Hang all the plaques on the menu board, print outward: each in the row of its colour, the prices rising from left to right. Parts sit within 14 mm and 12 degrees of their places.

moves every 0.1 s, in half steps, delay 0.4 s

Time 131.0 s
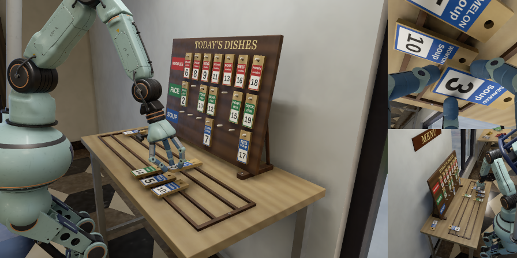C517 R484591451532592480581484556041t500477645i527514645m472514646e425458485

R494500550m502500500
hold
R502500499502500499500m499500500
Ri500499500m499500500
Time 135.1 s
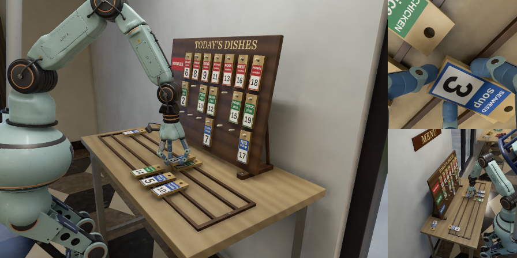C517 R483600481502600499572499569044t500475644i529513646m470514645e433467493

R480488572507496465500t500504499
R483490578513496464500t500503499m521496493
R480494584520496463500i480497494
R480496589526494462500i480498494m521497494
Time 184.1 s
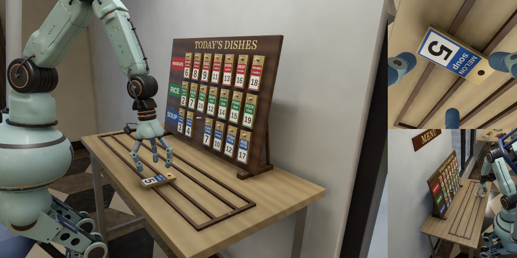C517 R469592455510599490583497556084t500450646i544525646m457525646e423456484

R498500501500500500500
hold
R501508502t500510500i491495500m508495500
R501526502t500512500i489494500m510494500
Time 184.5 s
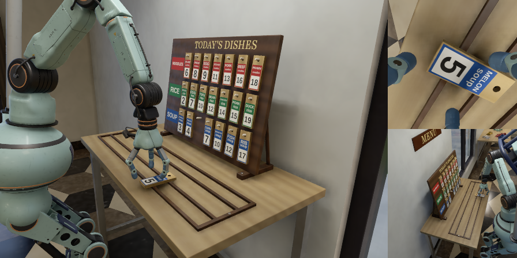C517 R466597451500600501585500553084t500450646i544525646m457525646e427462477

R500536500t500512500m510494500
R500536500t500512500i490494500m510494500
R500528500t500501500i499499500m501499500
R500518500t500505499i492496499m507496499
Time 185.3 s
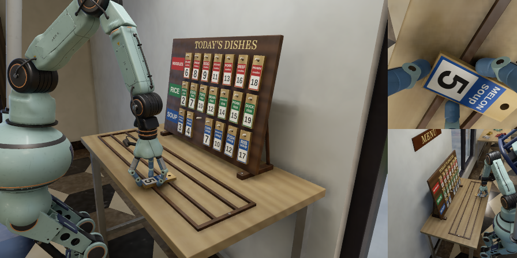C517 R466606452500600501585500553056t500465646i532518646m469518646e431467475

hold
Ri481491493
Rt500508497i481494493m520494493
R500494500i480495494m521495493
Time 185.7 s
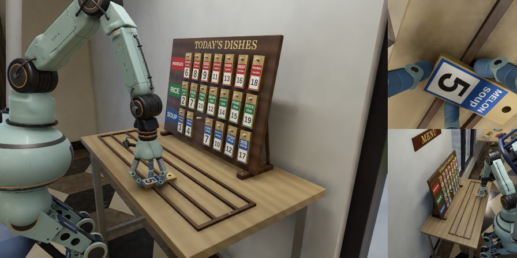C517 R466606452500600501585500553049t500469646i530516646m471516646e431468475

R500482500497500499500
R502468508492498493500i479496493m521495493
R505452529484496481500t500506498m521495493
R513446552477492471500
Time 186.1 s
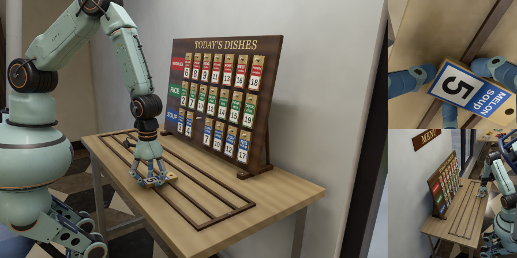C517 R466606452500600501585500553045t500473644i529513645m471513645e432468475

R516458568478486466500m522496493
R520472571485486465500i478496493
R520482566493488468500
R519488560499490471500t500505499i479497493
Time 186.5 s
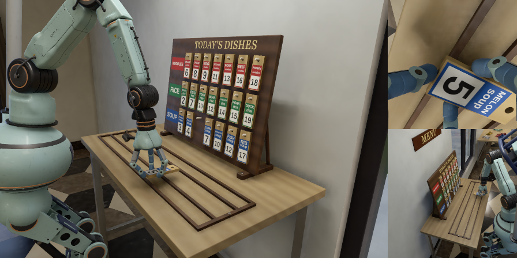C517 R467598455509599492583497555045t500474644i529514646m471514645e427461480

R519490560503490474500t500504499m522496493
R521492568507488470500i478496493
R528494582515486463500t500503499i479497493m521497493
R531498594526486458500t500502499i480498493
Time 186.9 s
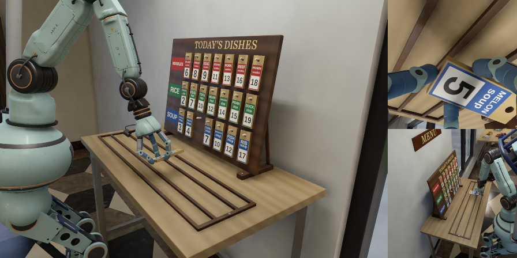C517 R472593469534593484575483564045t500475644i529515646m471515646e421454492

R534498595533488459500m521497493
R535502592542490463500t500501499m521498493
R536504589548490467500t500502499i477496492m523496492
R535506583550488470500
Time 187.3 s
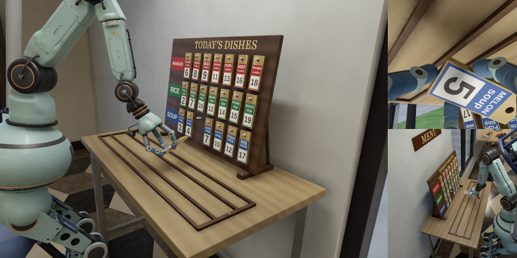C517 R478591485557582494563462568045t500475644i529516646m471515646e421455497

R536508580553488471500t500502500i477497493m522497493
R540512574556488474500i478498493
R544514570559486475500t500501500m522497492
R538512553547486478500
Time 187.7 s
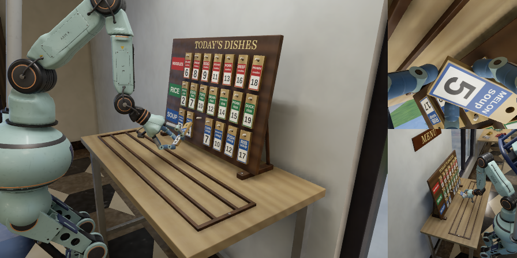C517 R486590506576562521544428554045t500474644i529516646m471516646e430464500

R527510531532490484500m522498493
R516506514520494490500
hold
hold
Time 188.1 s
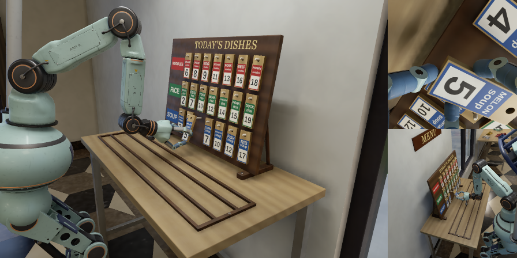C517 R494591521581537545527407527045t500474645i529516646m471516646e443482500

hold
hold
R509504504501500497500
R516508510503500496500
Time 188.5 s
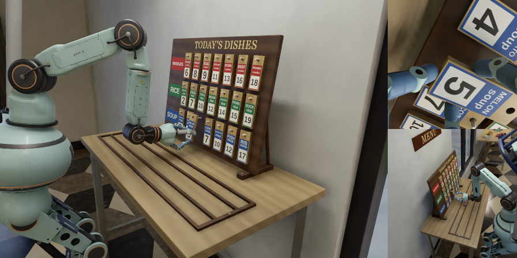C517 R498592526581522554518403513045t500474645i529516646m471516646e448492500

R522508513
R523506515502500499500
R521504516
R518502513
R511500508
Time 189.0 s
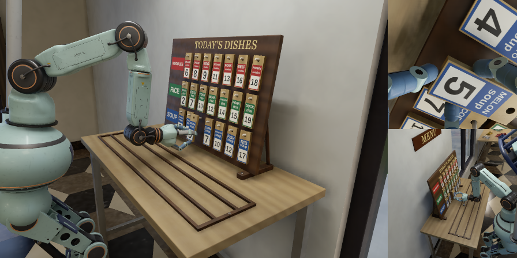C517 R500593527582521554517402512045t500474645i529516646m471516646e448494500

hold
Rt500501500
hold
Rt500501500i483498495m517498495
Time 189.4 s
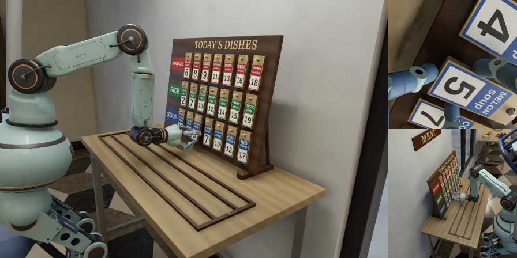C517 R504594530582520554516402511045t500474645i529516646m471516646e449495503

R499500498t500500499i494499499m506499499
Rt500499500i501501500m499501500
R496500497t500497500i503502500m498502500
R494500496t500495501i504503500m496503500
R485496488t500480501i515509500m486509500
R470492477t500480501i514509500m486509500
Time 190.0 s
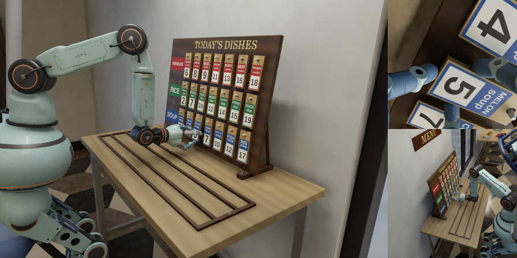C517 R505594530582520554516402511046t500474645i529516646m471516646e449495503

R451478464499506507500t500483501i509506500m491506500
R433466455499512516500i502502500
R422462452497514521500
R421466450497514521500
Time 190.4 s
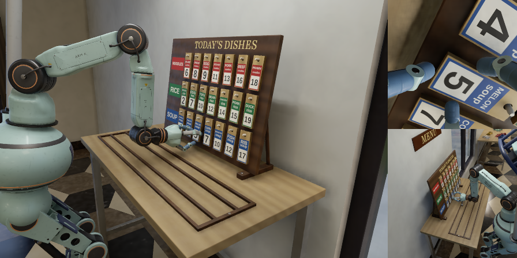C517 R503593529582520554516402511059t500467645i535519646m466519646e449495502

R437474460499512516500
R460484473500508509500
R480494488500504504500
R494498496499502503500
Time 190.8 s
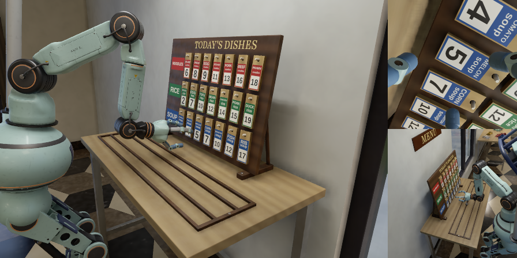C517 R490588520583529548527404511084t500451646i544525646m457525646e444484498

hold
hold
hold
hold
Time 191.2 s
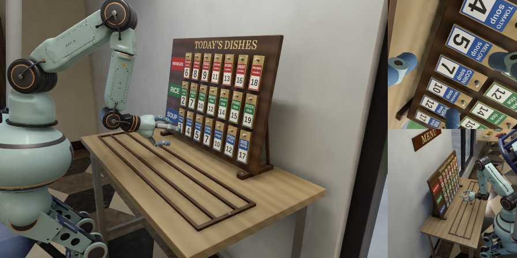C517 R480584513583536543535407509084t500451646i543525646m457525646e440476495

hold
hold
hold
hold
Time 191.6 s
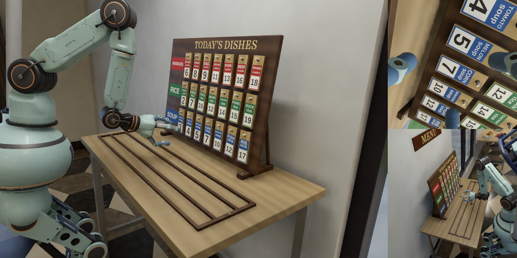C517 R480584514583536542536407509084t500451646i543525646m457525646e440476495

hold
hold
hold
hold
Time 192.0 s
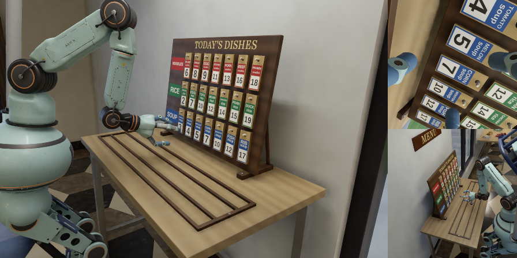C517 R480584514583536542536407509084t500451646i543525646m457525646e440476495

hold
hold
hold
hold
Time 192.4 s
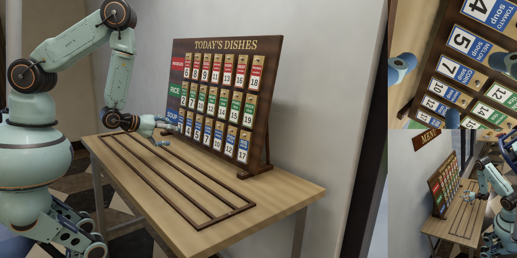C517 R480584514583536542536407509084t500451646i543525646m457525646e440476495

done
